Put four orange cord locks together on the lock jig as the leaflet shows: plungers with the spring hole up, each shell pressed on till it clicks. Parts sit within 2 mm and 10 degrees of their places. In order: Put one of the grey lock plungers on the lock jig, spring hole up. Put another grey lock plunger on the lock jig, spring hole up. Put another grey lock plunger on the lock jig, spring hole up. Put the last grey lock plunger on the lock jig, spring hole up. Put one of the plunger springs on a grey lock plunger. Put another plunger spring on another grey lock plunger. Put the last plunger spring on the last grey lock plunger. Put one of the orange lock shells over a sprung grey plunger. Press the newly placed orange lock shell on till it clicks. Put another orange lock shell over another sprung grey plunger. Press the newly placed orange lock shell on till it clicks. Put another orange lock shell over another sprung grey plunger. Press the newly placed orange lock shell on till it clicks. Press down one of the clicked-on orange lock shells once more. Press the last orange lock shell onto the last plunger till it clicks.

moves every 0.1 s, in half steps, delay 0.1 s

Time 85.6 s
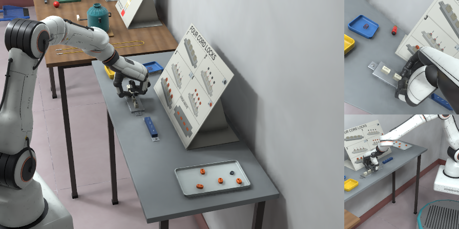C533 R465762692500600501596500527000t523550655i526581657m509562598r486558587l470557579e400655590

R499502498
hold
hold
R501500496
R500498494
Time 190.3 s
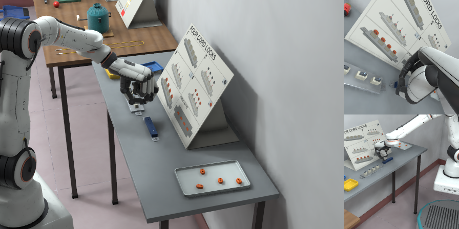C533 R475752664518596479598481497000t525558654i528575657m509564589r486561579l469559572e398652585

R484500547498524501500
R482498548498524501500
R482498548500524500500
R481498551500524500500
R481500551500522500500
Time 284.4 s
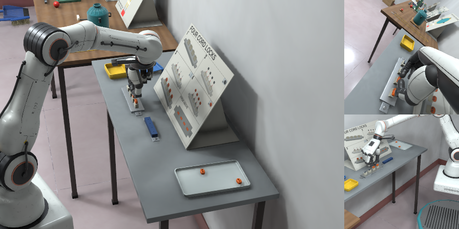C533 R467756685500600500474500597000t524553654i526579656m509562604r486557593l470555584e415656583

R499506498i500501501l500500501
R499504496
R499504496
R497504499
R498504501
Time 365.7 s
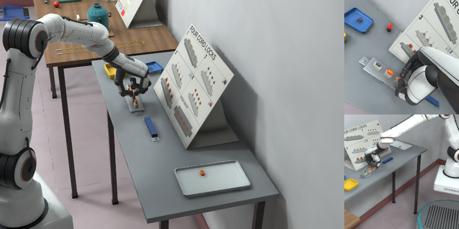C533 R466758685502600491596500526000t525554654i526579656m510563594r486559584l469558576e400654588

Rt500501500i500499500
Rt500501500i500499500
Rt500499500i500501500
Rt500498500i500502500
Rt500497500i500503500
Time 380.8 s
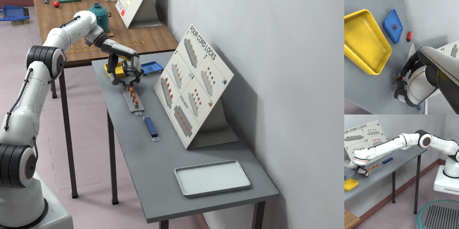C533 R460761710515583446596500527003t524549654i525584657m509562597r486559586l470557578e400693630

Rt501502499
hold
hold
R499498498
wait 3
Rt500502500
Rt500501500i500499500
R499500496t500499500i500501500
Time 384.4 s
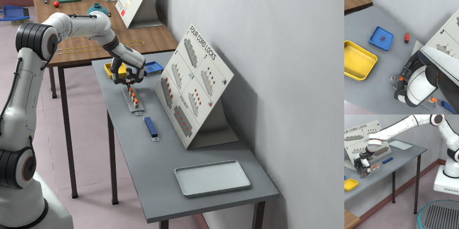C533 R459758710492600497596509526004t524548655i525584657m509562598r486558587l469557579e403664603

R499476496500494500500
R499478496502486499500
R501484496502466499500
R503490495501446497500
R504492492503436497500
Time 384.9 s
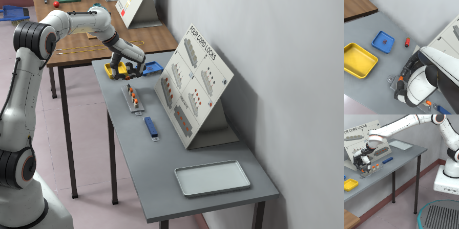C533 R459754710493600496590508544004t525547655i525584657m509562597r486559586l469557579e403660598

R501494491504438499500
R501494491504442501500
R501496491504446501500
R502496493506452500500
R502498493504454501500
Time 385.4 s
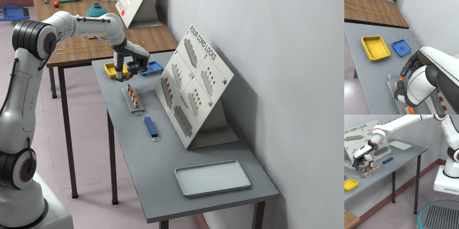C533 R460753708498600495553506584004t525548655i525584657m509562597r486559586l469557579e405657591

R502498493504454501500
R502498493505454503500
R504498492505454503500
R504498492505452503500
R502498493505448503500
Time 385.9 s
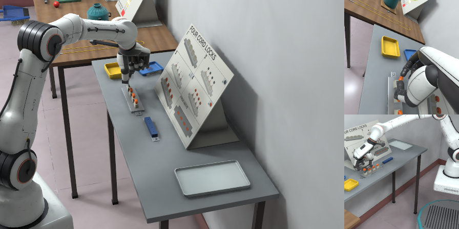C533 R461753707501600497512503599004t525548655i525584657m509562597r486559586l469557579e411658591

R504498492505446503500
R502500493503456503500
R502500493501472504500
R500498494501486504500
hold
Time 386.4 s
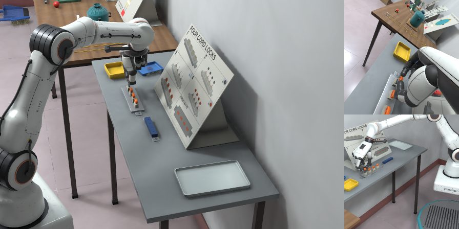C533 R461753706501600500474500597004t525548655i525584657m509562597r486559586l469557579e416662594

hold
R499498498
R499498498498502501500
R500502500487504504500
R501504504476504510500
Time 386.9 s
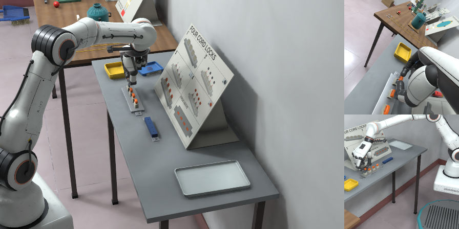C533 R461753706499600498474502597004t525548655i525584657m509562597r486559586l469557579e417664596

R503506503477502514500
R504506499485502518500
R503506497491502516500
R504506499496500512500
R502504499
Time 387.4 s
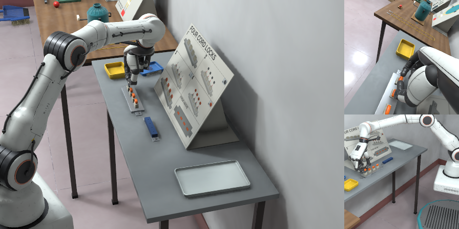C533 R461756706486598483475513596004t525548655i525584657m509562597r486559586l469557579e424673604

R501502497499500504500
R499500498
hold
R499498498
hold
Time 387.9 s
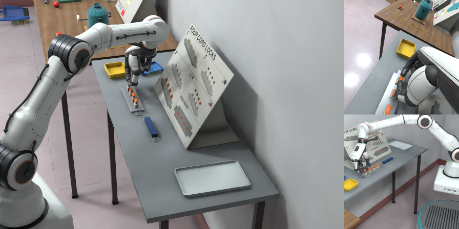C533 R462756706483597482474513596004t525548655i525584657m509562597r486559586l469557579e425674605

hold
hold
hold
hold
hold
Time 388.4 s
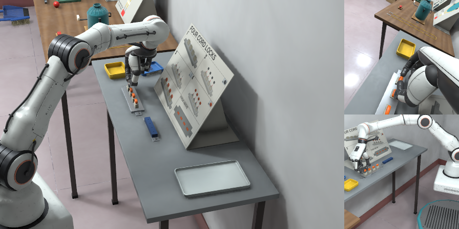C533 R462757706483597482474513596004t525548655i525584657m509562597r486559586l469557579e425674605

hold
hold
hold
hold
hold
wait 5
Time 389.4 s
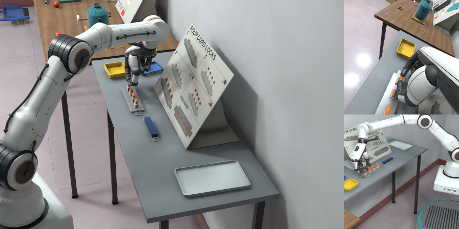C533 R462757706483597482474513596004t525548655i525584657m509562597r486559586l469557579e425674605

hold
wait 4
R499498496502498499500
R497498497503498497500
hold
R497498497501500496500
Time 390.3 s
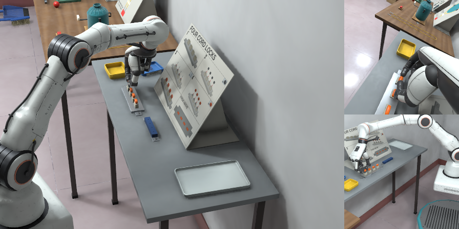C533 R461756706485597483474512596004t525548655i525584657m509562597r486559586l469557579e424673604

R497500497502500493500
R497498497504500488500
R497498497505500484500
R495498497504500482500
R495500497506500481500
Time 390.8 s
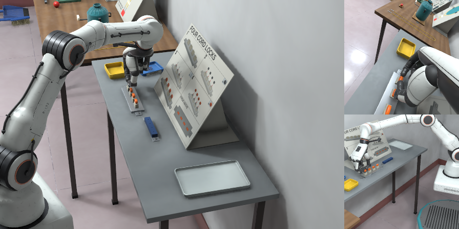C533 R461757706494599486475512596004t525548655i525584657m509562597r486559586l469557579e420668601

R497500497506498481500
R497498497504498488500
hold
hold
hold
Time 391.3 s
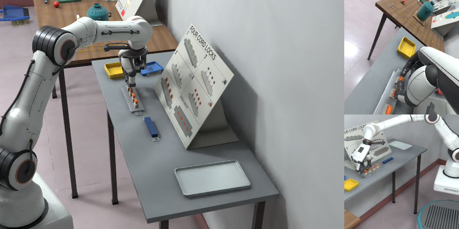C533 R461757706505599489476512596004t525548655i525584657m509562597r486559586l469557579e416665598

hold
hold
R501498497499502498500
R501500497497502497500
R499500498
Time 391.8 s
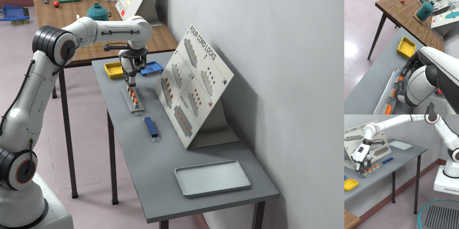C533 R461757706506599489477512596004t525548655i525584657m509562597r486559586l469557579e416665598

R499502498
hold
hold
hold
hold
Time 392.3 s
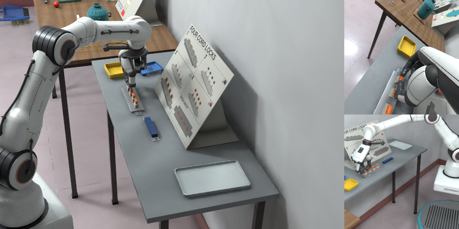C533 R461758706506599488477513596004t525548654i525584657m509562597r486559586l469557579e416665599

R499498498501500497500t500505498i501496498l501500499
R497498499503500495500t500508497i501494497m500501497r500501497l500501497
Rm500500496r500501496l501501497
R499500498m500500496l501501497
R501502497m500501496r499501497l500501497
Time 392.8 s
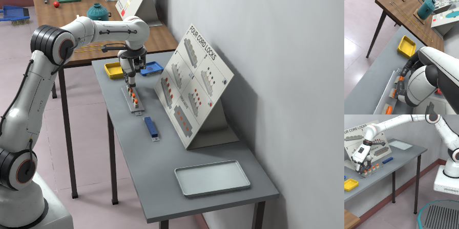C533 R461758706508599489477513596004t524548655i525584656m509562593r486559583l470558575e415664598

hold
R499502498m500501498r499502498l500501498
hold
R499504498
hold
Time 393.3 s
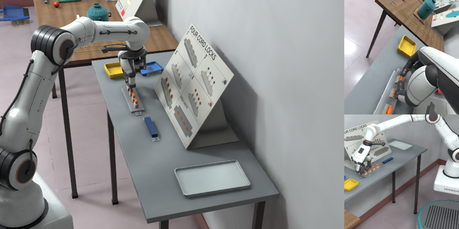C533 R461759706508599489477513596005t524548655i525584656m509564590r485561580l469559572e415664598

hold
R499500496t501504499i501497499
R499498496t500500501i500499500l500500501
R499496496t500499500i500501500l500500501
Rt500498500i500502500l501500500
R499494498l501500500
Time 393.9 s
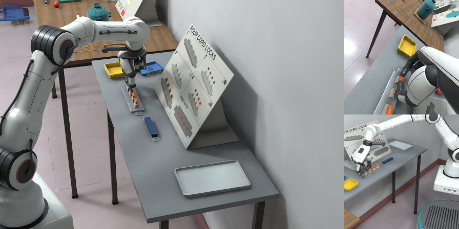C533 R461758706508599489477513596006t524547655i525584656m509564590r485561580l468559573e415664598

R499490498t500498500i500502500
R499484498t500499500m500499504r500498503l501498503
R501480497i499501500m500498509r500498506l500499504
R501476497m500498510r500499506l501497507
R499474498t500501500m500500509r500499506l500499505
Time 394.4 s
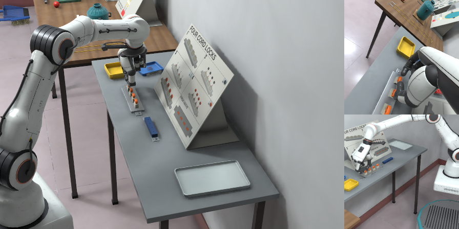C533 R462755706509599489477513596008t524545655i525587656m509562596r485559585l469558576e415663597

Rm500500503r500500505l500500504
R499492498m500500503r500500503l501500502
Rm500500503r500500503l501500502
Rl501500502
R499496496t500497500i499503500m500501502r500499502l501500502
R499486496t500492500i499508500l501499501
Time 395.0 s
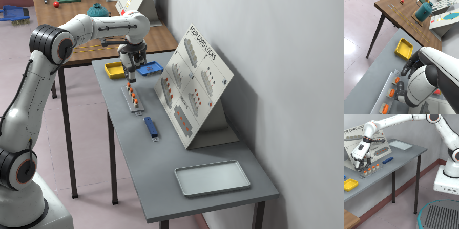C533 R461753706508599489477513596007t524546655i525588656m509561604r485559592l469557583e415663597

R499472498i499507500r500499501l501499501
R501448496r500499501
R499432485
R501426460
R503436434
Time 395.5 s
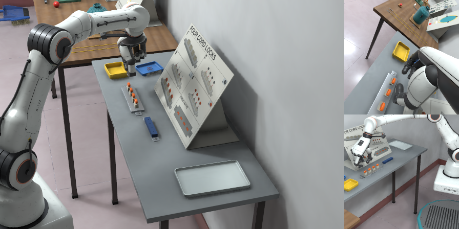C533 R461741704509599489477513596019t524538655i524595657m509562605r486557593l470556584e412659592

R504456412
R505474401
R505482395
R506484397
R506486397
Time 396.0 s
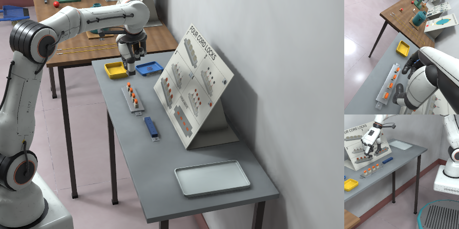C533 R463732680509599490477512597019t524538655i524595657m509562605r486557594l470556584e404650574

R505488395
R505486395
R504486398
R504488398
R506488397
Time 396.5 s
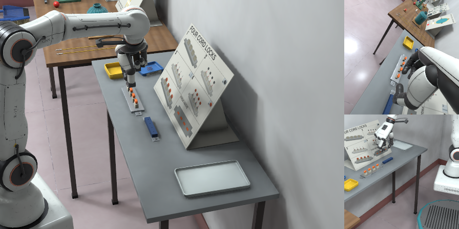C533 R464728653509599490477511597019t524538655i524595657m509562605r486557594l470556584e394646558

R504488406
R505490420
R502494444
R502496468
R501498485
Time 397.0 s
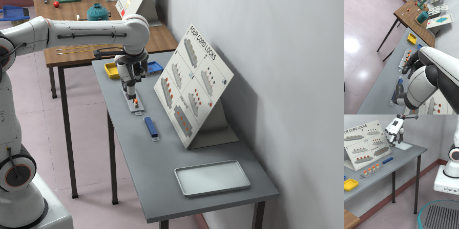C533 R465726632509599490477512597019t524538655i524595657m509562605r486557594l470556584e386645552

hold
hold
R499500498
hold
hold
R501500497
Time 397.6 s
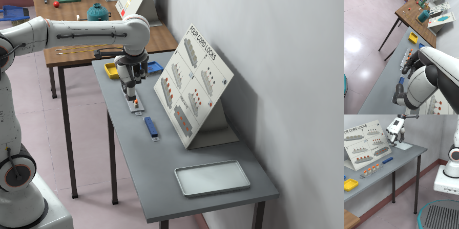C533 R465726631508599489477513596019t524538655i524595657m509562605r486557594l470556584e386645552

hold
R500500500
R500500500
hold
hold
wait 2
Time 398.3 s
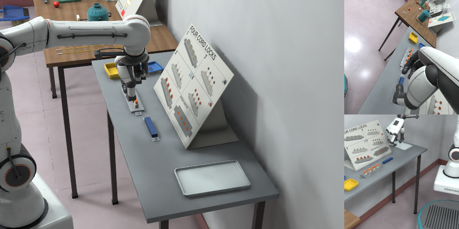C533 R465726631508599489477513596019t524538655i524595657m509562605r486557594l470556584e387645552

hold
hold
hold
hold
hold
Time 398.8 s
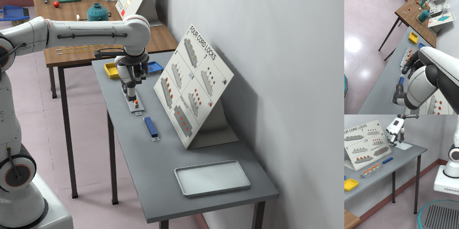C533 R465726631509599489477513596019t524538655i524595657m509562605r486557594l470556584e387645552

done
